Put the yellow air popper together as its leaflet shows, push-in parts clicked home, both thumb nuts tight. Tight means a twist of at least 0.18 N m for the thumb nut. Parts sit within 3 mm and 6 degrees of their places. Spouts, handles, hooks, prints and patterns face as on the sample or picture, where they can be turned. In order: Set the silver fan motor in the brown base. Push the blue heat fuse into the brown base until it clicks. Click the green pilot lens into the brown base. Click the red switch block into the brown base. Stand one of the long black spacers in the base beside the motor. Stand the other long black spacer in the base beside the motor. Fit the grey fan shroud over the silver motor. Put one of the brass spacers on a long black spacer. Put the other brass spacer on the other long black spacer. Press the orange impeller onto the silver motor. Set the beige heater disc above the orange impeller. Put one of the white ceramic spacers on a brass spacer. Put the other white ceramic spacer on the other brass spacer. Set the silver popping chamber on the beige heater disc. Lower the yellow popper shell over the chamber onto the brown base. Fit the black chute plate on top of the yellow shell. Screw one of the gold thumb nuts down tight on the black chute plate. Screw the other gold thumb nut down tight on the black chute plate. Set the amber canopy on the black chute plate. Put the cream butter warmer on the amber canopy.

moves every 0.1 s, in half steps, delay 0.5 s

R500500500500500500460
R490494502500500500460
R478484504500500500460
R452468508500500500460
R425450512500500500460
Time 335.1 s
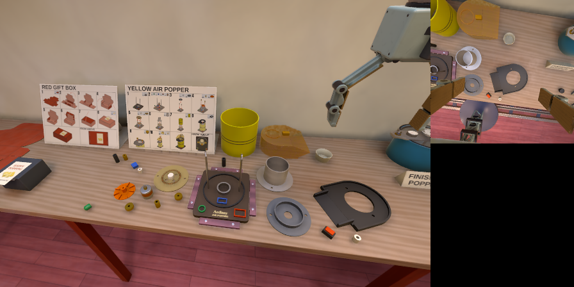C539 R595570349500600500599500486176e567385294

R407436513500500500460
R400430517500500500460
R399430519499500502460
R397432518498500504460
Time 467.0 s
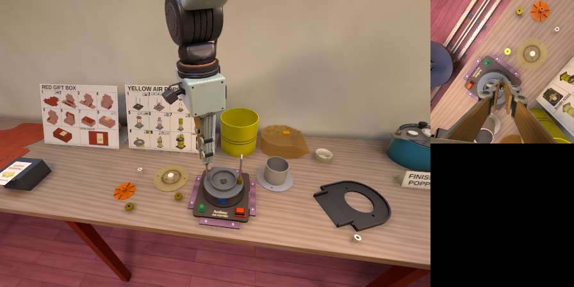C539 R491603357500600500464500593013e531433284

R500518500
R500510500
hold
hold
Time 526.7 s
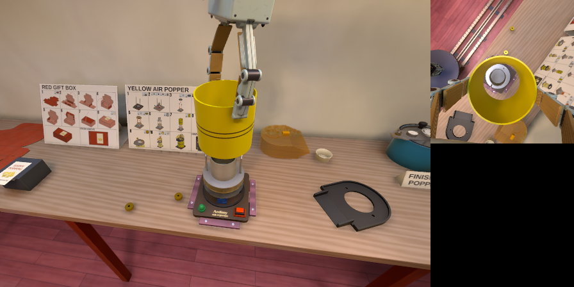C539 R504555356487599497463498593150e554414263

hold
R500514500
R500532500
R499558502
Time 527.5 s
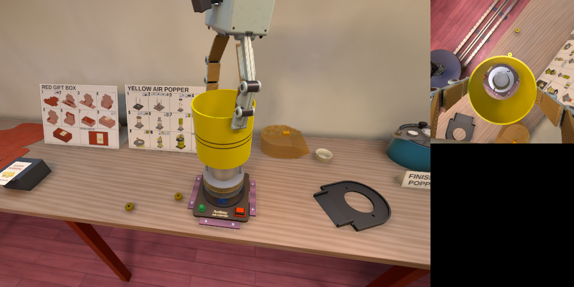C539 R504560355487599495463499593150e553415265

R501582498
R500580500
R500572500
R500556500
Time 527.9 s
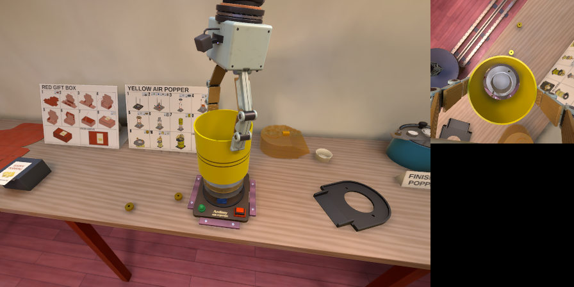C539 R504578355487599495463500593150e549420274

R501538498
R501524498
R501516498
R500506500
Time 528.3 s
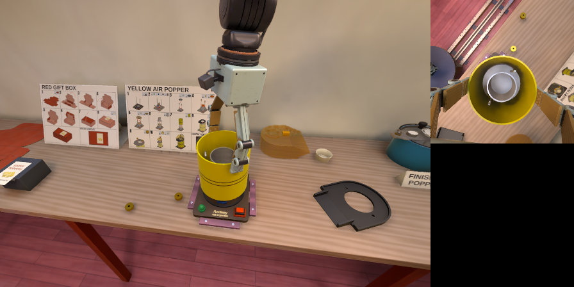C539 R504596355487599495463500593150e546427283

hold
hold
R500502500500500500515
hold
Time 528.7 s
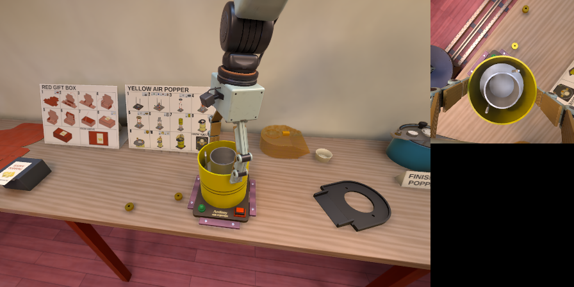C539 R504602355487599495463500593150e544430286

hold
hold
R500492500
R500478500
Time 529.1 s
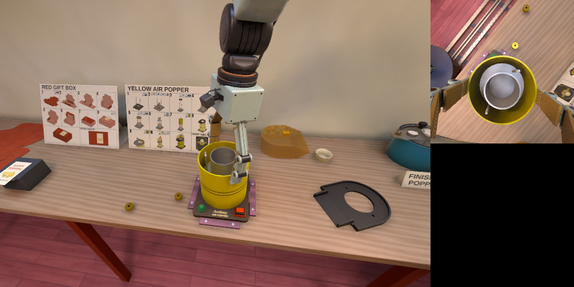C539 R504602355487599495463500593154e544430286

R507452499
R517426498
R542428493501502498511
R579460488500504496500
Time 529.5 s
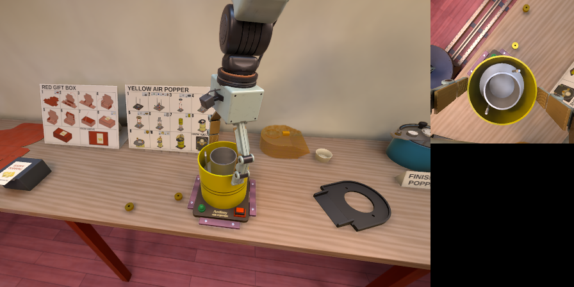C539 R504601355487599495463500593165e544430286

R605500486500506496500
R610526486500506496500
R609540483498504495500
R608546485499504493500
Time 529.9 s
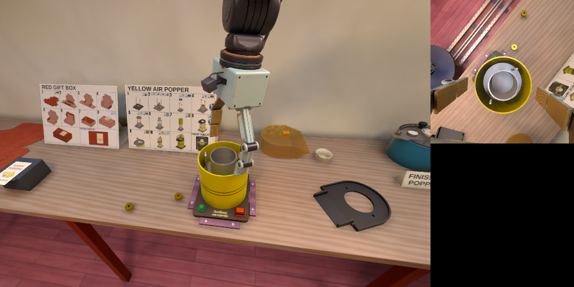C539 R508589354487599496463499593165e549423278

R609546483500504491500
R607546483502506492500
R607546483502506492500
R609546483500504491500
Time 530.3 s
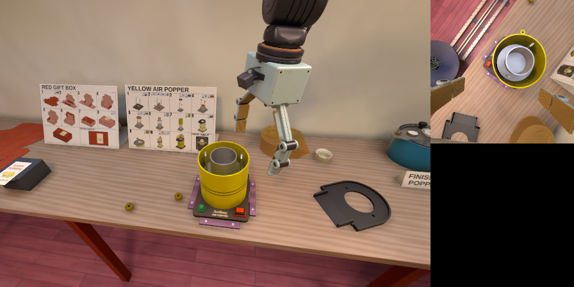C539 R531592351489599497467499594176e560420277

R608548485500504491500
R608548485500504491500
R607544483500504491500
R609546483500504491500
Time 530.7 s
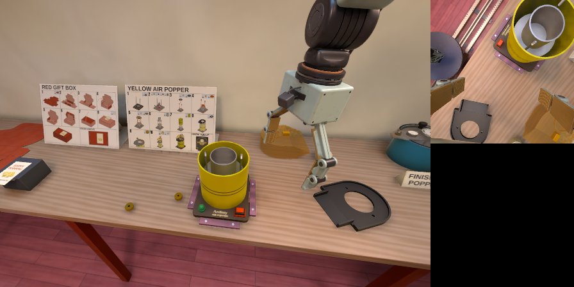C539 R553602348491600499470499596176e570421281

R609546483500506491500
R606546484501506489500
R593544484
R575542488501502494500
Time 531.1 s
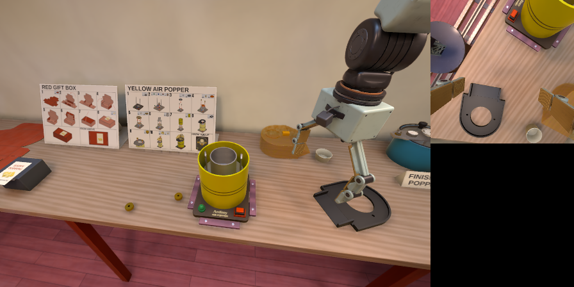C539 R579612344495600499473499596176e581425286

R552536492501502494500
R527532496
R510520498
R503510499
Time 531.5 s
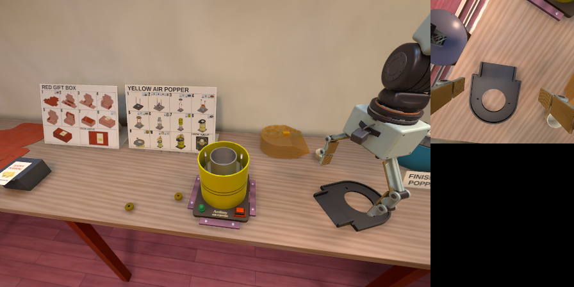C539 R598621341497600500476499597176e594429292

hold
hold
hold
R500514500
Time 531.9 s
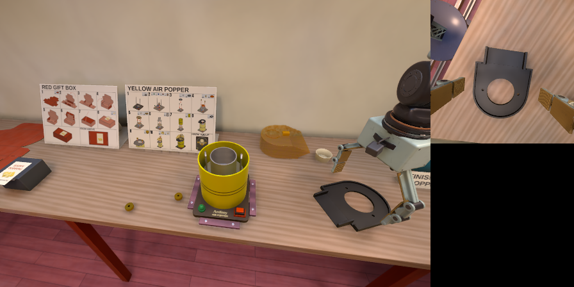C539 R605627340499600500477499597176e598433296

R500526500
R500536500
R498534499
R500530500
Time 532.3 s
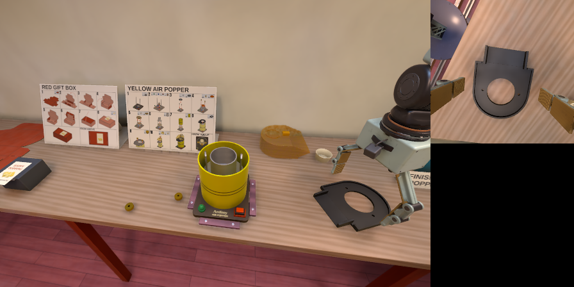C539 R605627340500600501477499597176e598433296

R500520500500500500460
R500508500500500500460
R500504500500500500460
hold
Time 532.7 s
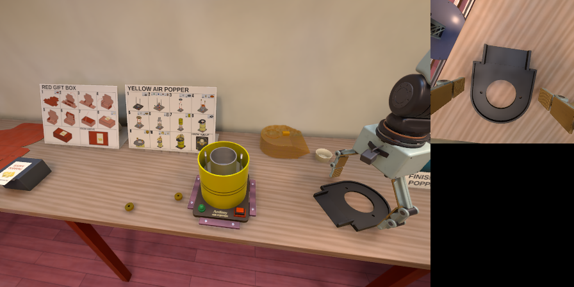C539 R605634340500600500477500597176e599438301

R500500500500500500460
R500500500500500500490
R500500500500500500490
R500500500500500500490
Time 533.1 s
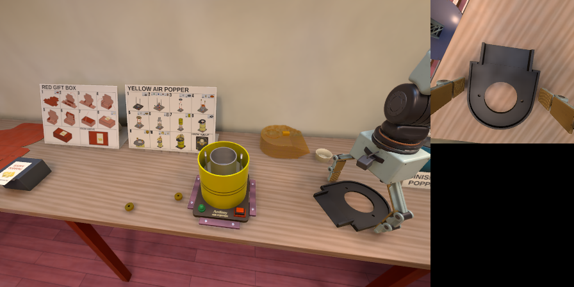C539 R605636340500600500477500597166e599440304

R500498500
R500484500
R498462499500498500500
R490430502500492500500
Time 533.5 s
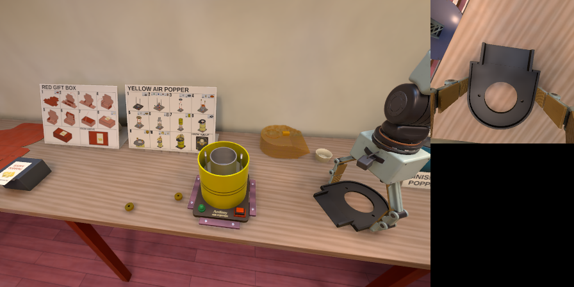C539 R605636340500600500477500597158e599440304

R478406504500484500500
R451400503500476500500
R425410505498468499500
R405428508497464501500
R392442510499464502500
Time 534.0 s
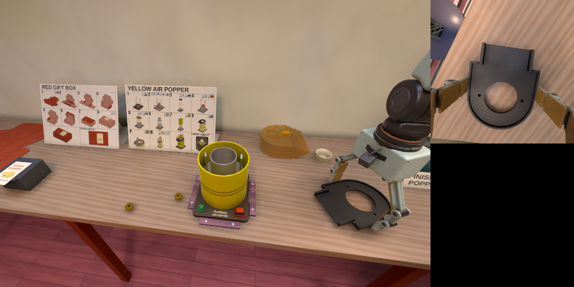C539 R604629340500600501474499597158e597434297

R385452511500464504500
R383454510498464504500
R385456511498464504500
R383456510500464504500
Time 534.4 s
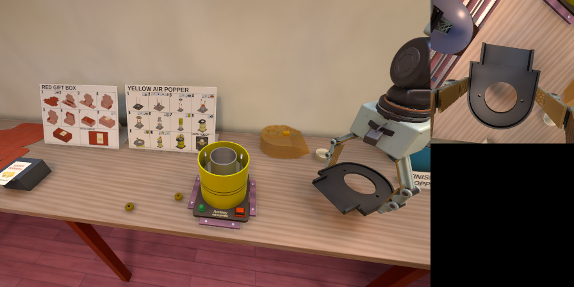C539 R593611341501600501457500590158e586422283

R384456508499462506500
R383454510499462506500
R383454510499464506500
R383456510500464504500
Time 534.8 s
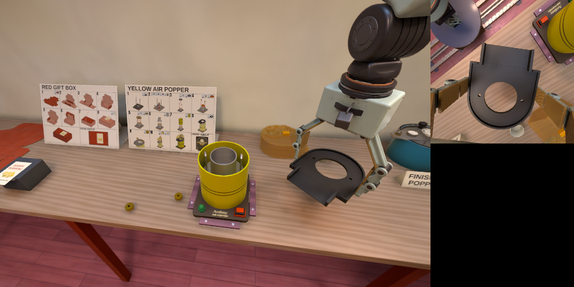C539 R569601343502600500435501576158e572418276

R385458511500464504500
R382458512500464504500
R381466511500466504500
R386482509500466504500
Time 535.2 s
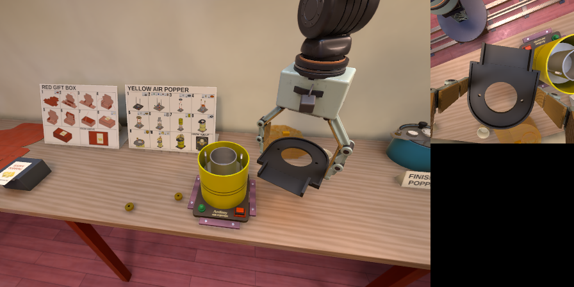C539 R545591345502600500416502555158e561416270

R409514508500474504500
R440540506500484504500
R469546504
R491532500500498504500
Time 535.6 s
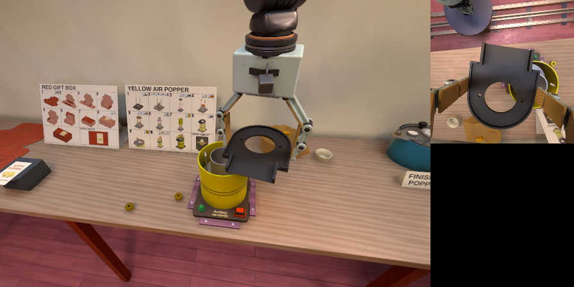C539 R520581347502600501405502531158e550417267

R500516500
hold
hold
hold
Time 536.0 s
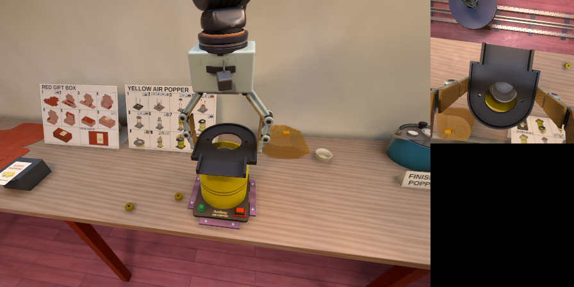C539 R503585349502600500401502515158e542421271

hold
R498510499
R498518499
R499520502
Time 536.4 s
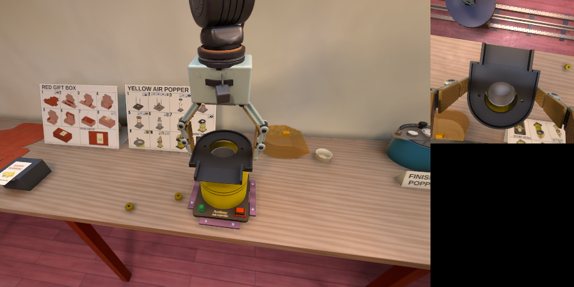C539 R503588349500600500401500514158e542422273

R500514500
R500508500
hold
hold
R500506500
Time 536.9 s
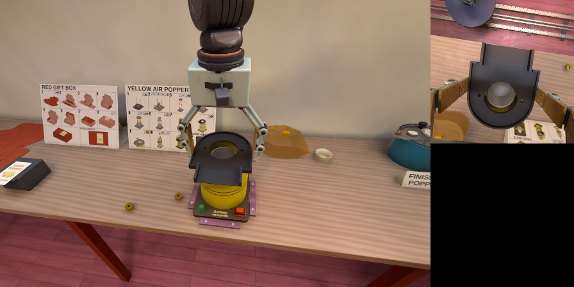C539 R503591349500600500401500514158e541423274

R500514500
R500518500
R501514498
R501508498
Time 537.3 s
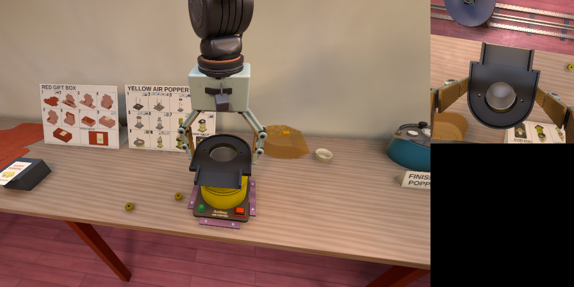C539 R503593349500600500401500514158e540424275

hold
hold
R500500500
hold
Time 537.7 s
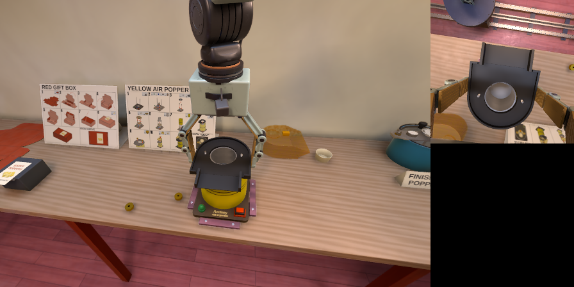C539 R503596349500600500401500514158e539425277

hold
hold
R500500500500500500515
hold
R500502500
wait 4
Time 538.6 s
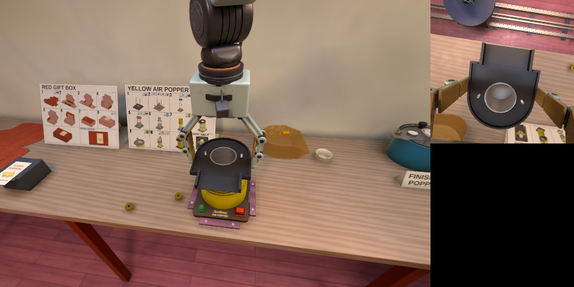C539 R503596349500600500401500514158e539425277

R500488500
R496472500500502500500
R478454499500512500500
R452444501500526500460
R432444500498540499460
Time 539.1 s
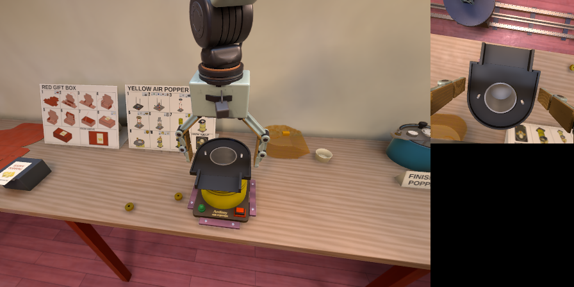C539 R503596349500600500401500514174e539425277

R428450500498548499460
R425460501500552500460
R423464500499554502460
R420480500499554502460
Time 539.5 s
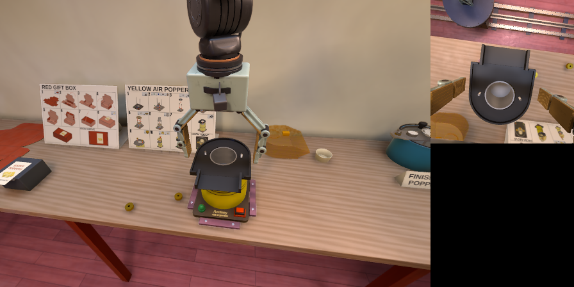C539 R498588349500600501403500524172e539422272

R419498502501552503460
R432530500501552503460
R453558500501552503460
R472586501501546503468
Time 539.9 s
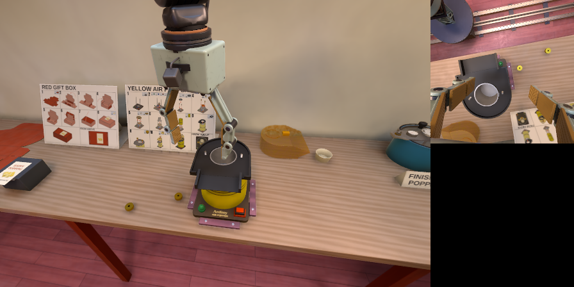C539 R482578348501600500419501558116e533423269

R487606500501534503500
R497618501501520503500
R502618501
R503606499
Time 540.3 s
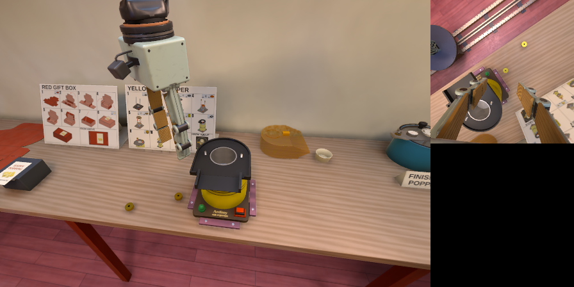C539 R468583349501600500448500585059e524428272

R500590500
R502564501
R503542499
R501520498
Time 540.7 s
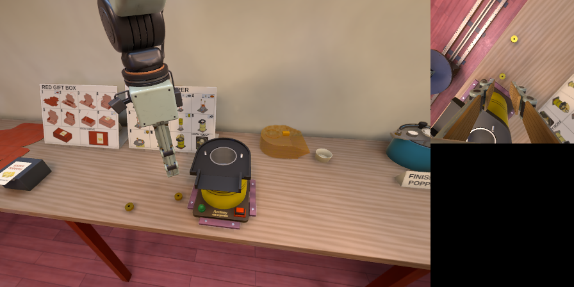C539 R466606349501600500464501593041e516439282

hold
R500500500
hold
hold
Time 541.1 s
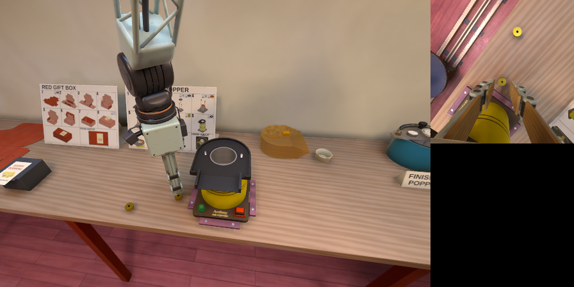C539 R466620349501600500463501593041e511446288

R500512500
R500524500
R500534500
R502534501
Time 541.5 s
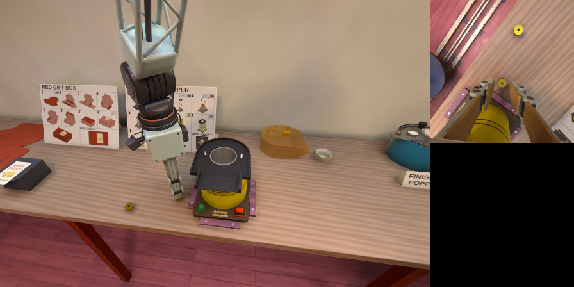C539 R466622349500600500463500593041e511446288

R502528501
R500520500500500500460
hold
hold
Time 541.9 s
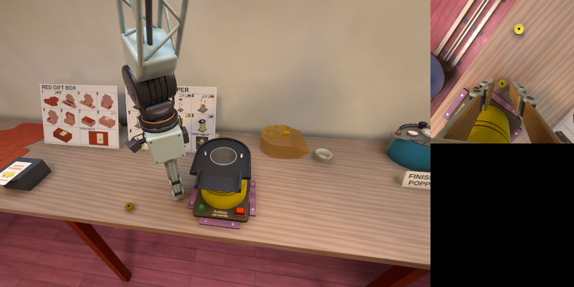C539 R466626349500600500463500593041e510449290

hold
hold
hold
hold
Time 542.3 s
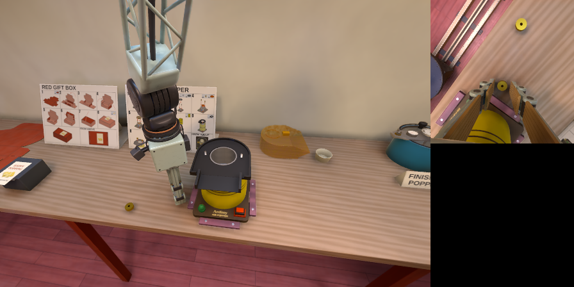C539 R466630349500600500463500593041e508451292

hold
R500498500
R500486500
R500468500500498500500
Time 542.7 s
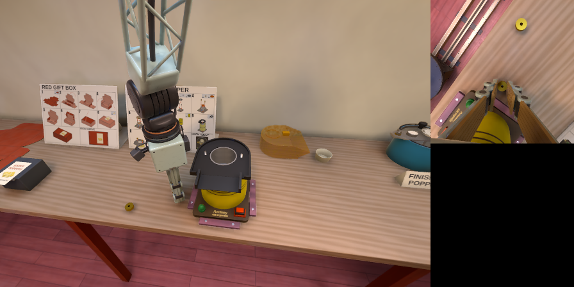C539 R466630349500600500463500593023e508451292

R501438498500488500500
R500412500500476500500
R500392500498462499500
R500388500498454499500
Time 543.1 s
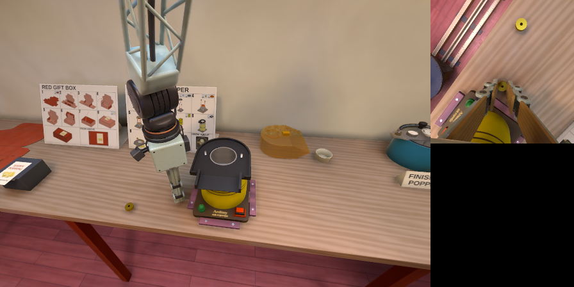C539 R466630349500600500463500593023e509451292

R504388500498450499500
R512388502498450499500
R532396504498448499500
R552406505498448499500
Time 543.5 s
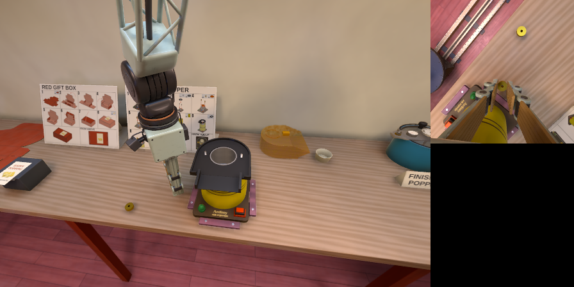C539 R466615349500600501452499588023e514441284

R579428506498450499500
R597450509498450499500
R608472510499450497500
R613484509499450497500
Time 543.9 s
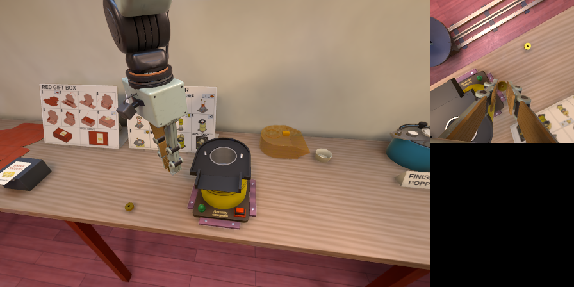C539 R469588349499600501420499560023e524429274

R613492509500452496500
R608496510500454496500
R591502508498464495500
R571508507498478495500
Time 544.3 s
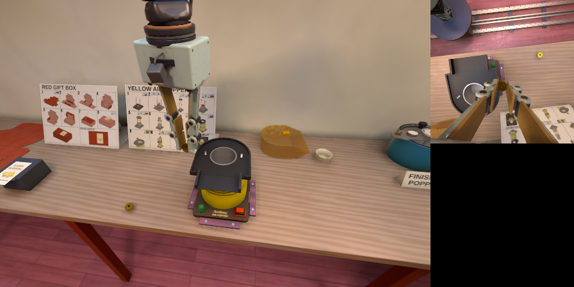C539 R489577350498600501403498526023e538421269

R544516503500490496500
R521518502
hold
R500504500
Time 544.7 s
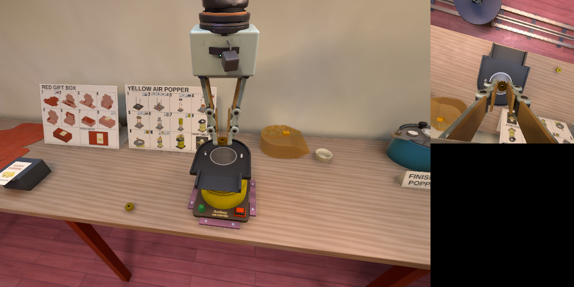C539 R509575352498600500400498495023e549417268

hold
hold
R500514500
R500528500
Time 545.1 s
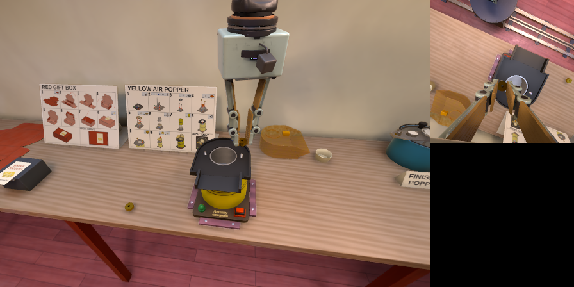C539 R517578353499600500401499488023e551418269

R501536503
R500530500
R500522500
R500514500
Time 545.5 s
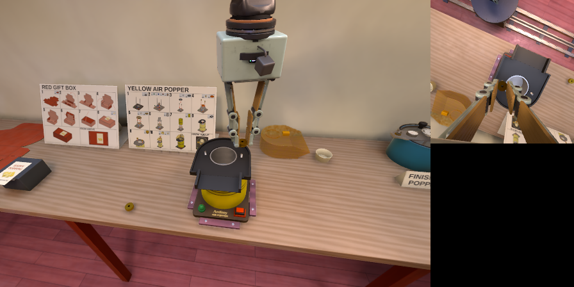C539 R517578353500600500401500488023e551418270

hold
R500502500
hold
hold
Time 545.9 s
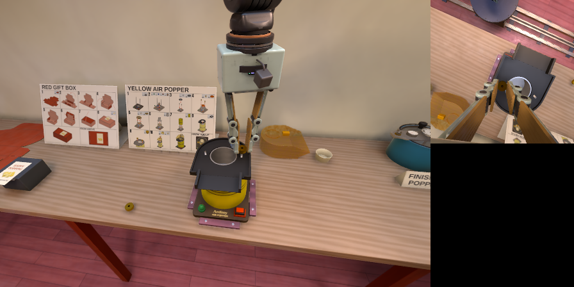C539 R517586353500600500401500489023e549420273

R500504500
R500508500
R500508500
hold
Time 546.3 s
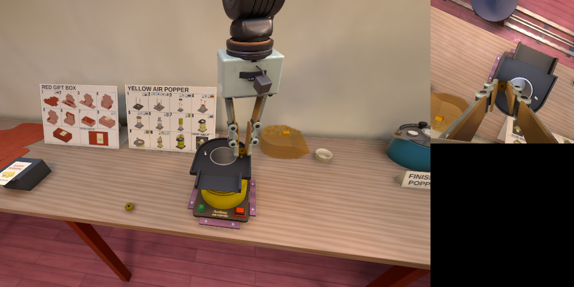C539 R517587353500600500401500489023e549421274

hold
R500504500500534500500
R500504500500568500500
R500504500500582500500
R500504500500584500500
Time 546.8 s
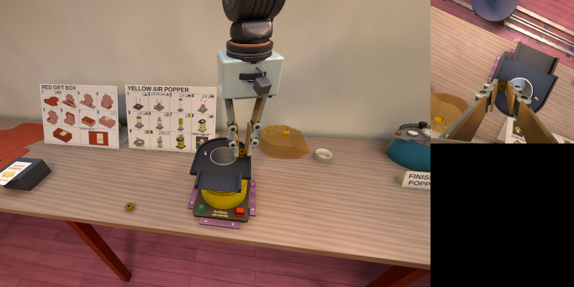C539 R517587353500600500401500488023e549421274

R500504500500586500500
R500504500500584500500
R500504500500584500500
R499504502500584500500
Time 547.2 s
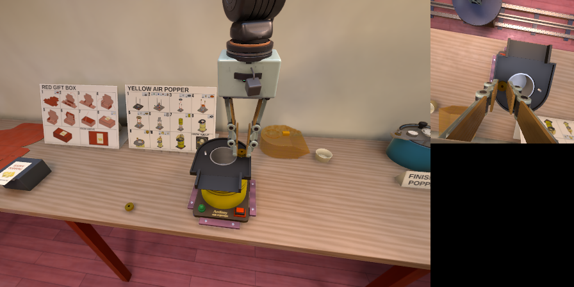C539 R517587353500600500406500535023e549421274

R497504501500584500500
R497504501500584500500
R499504502500584500500
R499504502500584500500
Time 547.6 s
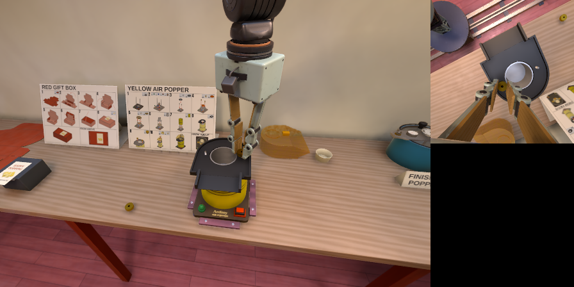C539 R517587353500600500445500583023e549421274

R499504502500586500500
R499504502500586500500
R499504502500584500500
R499504502500584500500
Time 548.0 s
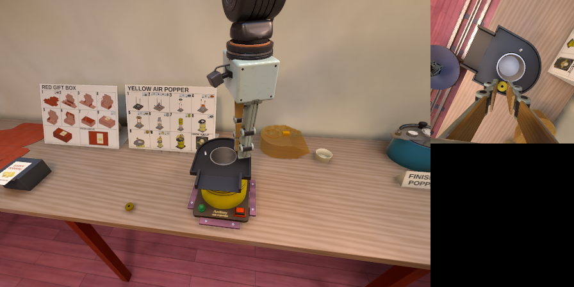C539 R517587353500600500495500600023e549421274

R499504502500584500500
R499504502500584500500
R499504502500584500500
R499504502500584500500
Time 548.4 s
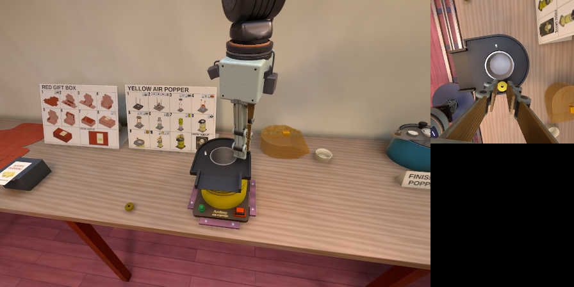C539 R517588353500600500561500579023e549421274

R499504502500584500500
R499504502500584500500
R501502503500584500500
R501502503502584501500
